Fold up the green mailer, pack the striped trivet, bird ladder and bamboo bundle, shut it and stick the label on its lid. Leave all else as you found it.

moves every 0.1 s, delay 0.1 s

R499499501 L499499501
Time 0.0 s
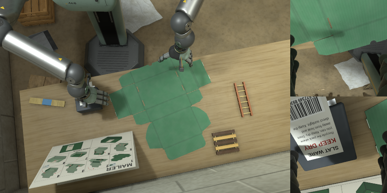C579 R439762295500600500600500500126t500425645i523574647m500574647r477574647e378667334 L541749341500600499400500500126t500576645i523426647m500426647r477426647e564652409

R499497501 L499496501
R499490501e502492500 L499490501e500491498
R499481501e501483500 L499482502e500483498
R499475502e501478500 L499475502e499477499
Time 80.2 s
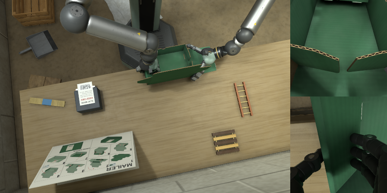C579 R508775337500600499598500521036t500472645i523526646m500526647r477526647e442670349 L563780350415550483480500598126t500597629i523404632m500404633r477405633e647699424

R497504501t500505499i500497500m500496499r500497499 L505501503
R497506501t500506498 L513502505500499500500
R497509502 L522501507
R496510502t500505499i500498500r500498500 L527498509
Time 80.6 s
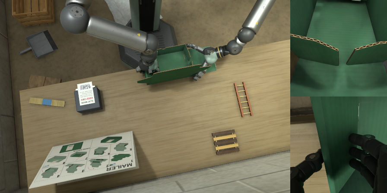C579 R507777338500600499598500521031t500475644i523524646m500523646r477524646e442671349 L568781351415550482479500598126t500597629i523404632m500404633r477405633e649698427

R496509502i500498499m500498500r500498500 L529496510
R495506501t500505499i500497499m500497500r500497500 L531494509500499499500
Rt500506499i500497499m500497500r500497500 L535491511501498496500
R497502501t500506499i500497500m500496500r500496500 L540488513502498494500e508482519
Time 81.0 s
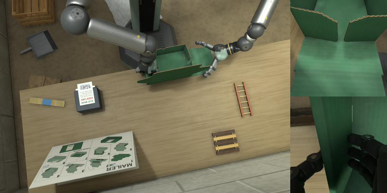C579 R506779338500600499598500521026t500478644i523522646m500521646r477522646e441673349 L582779356417552481478500597126t500597629i523404632m500404633r477405633e652694435

Rt500507498i500496499m500496499r500496499 L544485514502498492500
Rt500507498i500496499m500495499r500495499 L544484514502498491500
Rt500508498i500495499m500495499r500495499 L537486513502498492500
Rt500508498m500495499r500495499 L527489509502499494500
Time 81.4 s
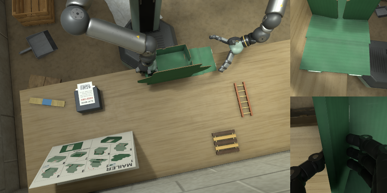C579 R506779338500600499598500521020t500481643i523519645m500519646r477519646e441673349 L601773362424562479474500597126t500597629i523404632m500404633r477405633e655687445

R498500501t500508498i500495499m500495499r500495499 L513494505501500496500
Rt500509498i500494499m500494499r500494499 L503497502
Rt500510497m500493498 L499499501
Rt500511497i500493499m500493498r500493498
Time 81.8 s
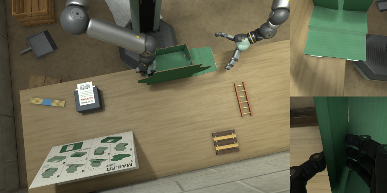C579 R506779338500600500598500521019t500482643i523518646m500518646r477518646e441673349 L605772363426565480474500597126t500597629i523404632m500404633r477405633e655686447

Rt500512496i500493498m500492498r500492498
Rt500513496i500492498
Rt500514495i500492497m500491497r500491497
Rt500515494i500491497m500491497
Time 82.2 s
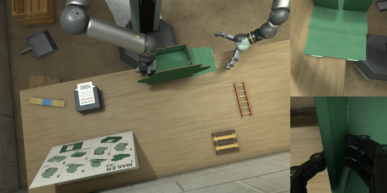C579 R506779338500600500598500521017t500482644i523517646m500517646r477517646e441673349 L605772363426565480474500597126t500597629i523404632m500404633r477405633e655686447

hold
Rt500517493i500491497m500490497r500490497
hold
Rt500518493i500490497m500490497r500490497
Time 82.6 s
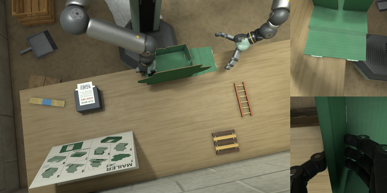C579 R506779338500600500598500521014t500484643i523516645m500515646r477515646e441673349 L605772363426565480474500597126t500597629i523404632m500404633r477405633e655686447

R499499501
Rt500518492i500490497m500489496r500489496
Rt500518492i500489496m500489496r500489496
Rt500518492i500489496m500488496r500489496
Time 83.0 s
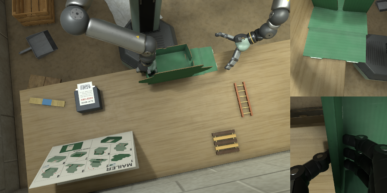C579 R506779338500600500598500521004t500490642i523512644m500511645r477511645e441673349 L605772363426565480474500597126t500597629i523404632m500404633r477405633e655686447

Rt500516492i500489496m500489496r500489496
Rt500517492
Rm500489496
Ri500489496r500489496
hold
hold
Rt500518491i500488495m500488495r500488495
hold
R499499501
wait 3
R499502501
R499505501
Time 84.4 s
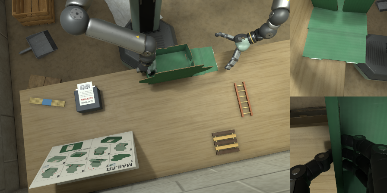C579 R506779338500600500598500521004t500489642i523511645m500511645r477511645e441673349 L605772363426565480474500597126t500597629i523404632m500404633r477405633e655686447

R499506501
R499509501
R499511501
R499512501t500520489i500490496m500489496r500490496
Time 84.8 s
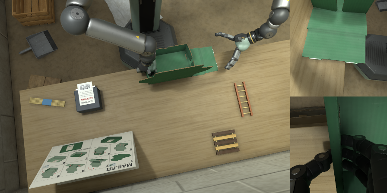C579 R506780338501600499598500521003t500489642i523510644m500510645r477510645e441674349 L605771363426565480474500597126t500597629i523404632m500404633r477405633e655686447

R498513501
hold
R498513501
hold
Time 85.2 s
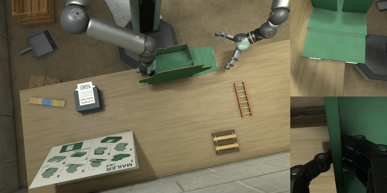C579 R506780338501600499598499521003t500489641i523511644m500510645r477510645e441674349 L605772363426565480474500597126t500597629i523404632m500404633r477405633e655686447

R499514501
hold
hold
hold
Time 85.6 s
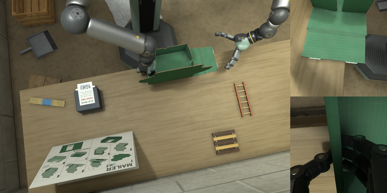C579 R506780338501600499598499521003t500489641i523510644m500510645r477510644e441674348 L605772363426565480474500597126t500597629i523404632m500404633r477405633e655686447

R498510501 L499502504496503499500t500500501i500503502m500503502r500503502
R498507501 L499504509490508498500t500496504i500506504m500506504r500506504
L499507515485512498500t500493507i500510507m500510507r500510507
R499507501 L498508519482515497500t500489508i500511507m500511507r500511507
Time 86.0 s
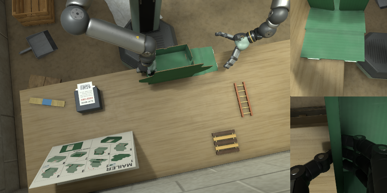C579 R506780338501600499598499521003t500489641i523511644m500510645r477510645e441674349 L605773366426564479482510598126t500596631i523407635m500408635r477409635e656687450

L498509521480516497500t500488509i500510507m500510507r500511508
L499509520480516497500t500487508i500510506m500510506r500511507
L499510521480516497500t500487508i500510506m500511506r500511506
L498510520480516497500t500487505i500511504m500512504r500512503
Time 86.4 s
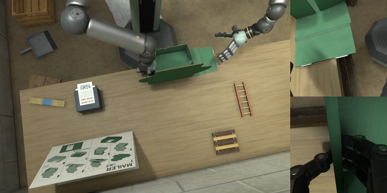C579 R506780338501600499598499521003t500489641i523511644m500510645r477510645e441674348 L604777375424562479506539592126t500583641i523419643m500420643r477421644e656687456

L499509520480516496500t500489504i500512503m500511503r500512502
L499509520480516496500t500492501i500510501m500509501r500511500
L498510521480517497500t500497500i500509500m500509500r500510499
L498510520480517497500t500497500i500509500m500510500r500510500
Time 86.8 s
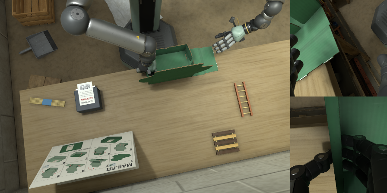C579 R506780338501600499598499521003t500489641i523511644m500510645r477510645e441674348 L604782384423560479529563572120t500571645i523433647m500433647r477437647e656688460

L499509520480516497500t500495500i500510500m500511500r500510500
L499510520480516497500t500492500i500511500m500511500r500510500
L498510520479516496500t500490500i500511500m500511500r500511500
L498509519480516496500t500489500i500511500m500511500r500511500
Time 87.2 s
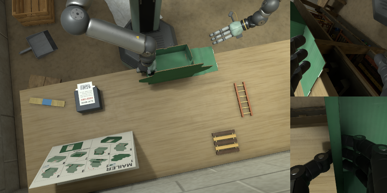C579 R506780338501600499598499521003t500489641i523511644m500510645r477510645e441674349 L604786392421558481547579540101t500565645i523446646m500447647r477449647e656689464

L499507516484513497500t500490500i500511500m500511500r500512500
L499507512488509498500t500490499i500512500m500512500r500512500
L495512505493502501500t500490499i500512500m500512500r500512500
L491520499497496503500t500489500i500512500m500512500r500512500
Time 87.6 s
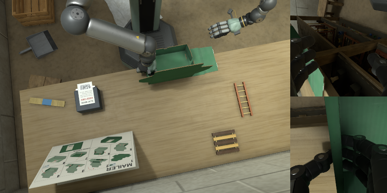C579 R506780338501600499598499521003t500489641i523511644m500510645r477510645e441674348 L603790398420557481555582514076t500554645i523459646m500460647r477463647e656689465

L486529495498491505500t500489500i500512500m500512500r500506500
L483535493498488506500t500489500i500506500m500505500r500505500
L484533489499489506500t500490500i500505500m500505500r500504500
L488526483499491504500t500489500i500504500m500503500e494528483
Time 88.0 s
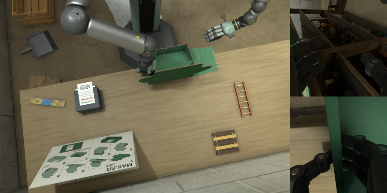C579 R506780338501600499598499521003t500489641i523511644m500510645r477510645e441674348 L597803396419550470546587517053t500542645i523471647m500471647r477471647e655698456

L493514476499494502500t500488500
L497503473t500497500i500502500m500502500r500502500
L501491475500501499500t500490498i500506499m500507499r500506499
L502482482500504498500t500498500i500501500m500501500r500500501
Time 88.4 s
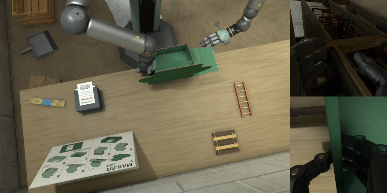C579 R506780338501600499598499521003t500489641i523511644m500510645r477510645e441674348 L595808385419547464542589519041t500533645i523474647m500474647r477475647e653703451

L503473490501506498500t500498500r500499500
L503469496501509497500t500498500i500497500m500497500r500497500
L503472497501514496500t500498500i500498500m500498500
L504477496501518496500r500498500
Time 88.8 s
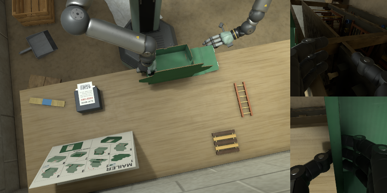C579 R506780338501600499598500521003t500489641i523511644m500510645r477510645e441674348 L597797382418550473548587515036t500529645i523475646m500475646r477475646e655696451

L504480495501520495500
L503480494501520494500
L500477492501518492500r500498500
L497472489500516490500
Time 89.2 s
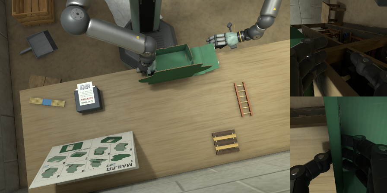C579 R506780338501600499598499521003t500489641i523511644m500510645r477510645e441674348 L599787379419558499558581500036t500528645i523474646m500474646r477475646e654690440

L495470486500513489500
L493471483499509488500
L492473479499505487500
L491476477499501488500
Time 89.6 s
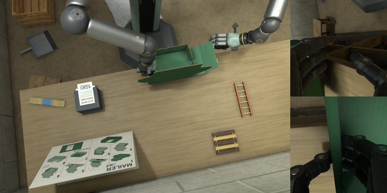C579 R506780338501600499598499521003t500489641i523511644m500510645r477510645e441674348 L597776374429570508569572491036t500528645i523474646m500474646r477474646e652682433

L489478475499499489500
L487479475499497489500
L486480476499494490500
L484481477499492491500
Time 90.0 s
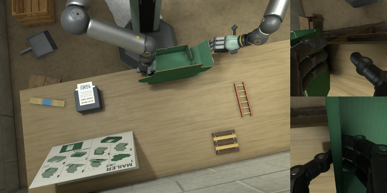C579 R506780338501600499598499521003t500489641i523511644m500510645r477510645e441674348 L593767363441581506580559492036t500528645i523474646m500474646r477474646e650677427

L480484483500489492500r500499501
L477485487500486491500
L475487492501484490500
L473488495501485490500e492489486
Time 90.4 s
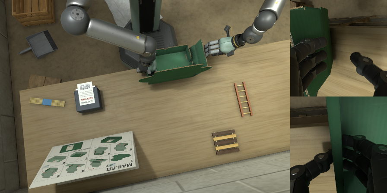C579 R506780338501600499598499521003t500489641i523511644m500510645r477510645e441674348 L585760356452588496587548508036t500528645i523474646m500474646r477474647e649675424

L472492496501490491500
L473495495501496491500r500499500
L474500495502499489500
L475504495502500487500r500500499
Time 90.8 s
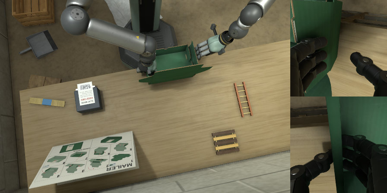C579 R506780338501600499598499521003t500489641i523511644m500510645r477510645e441674349 L574758353466594492592535520036t500528645i523474646m500474646r477473647e642670413

L478509496502500486500
L481511497503500485500e463486460
L485514498503500486500e462488464
L487516498502500488500i500499501e464495469
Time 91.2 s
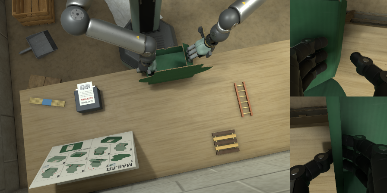C579 R506780338501600499598499521003t500489641i523511644m500510645r477510645e441674348 L565762351488599497597513521035t500528645i523475646m500475646r477475646e628665397

L491518499502500490500i500498501
L495519499502500493500m500498501r500499501
L497520500501500496500r500500501
L499519501i500497501
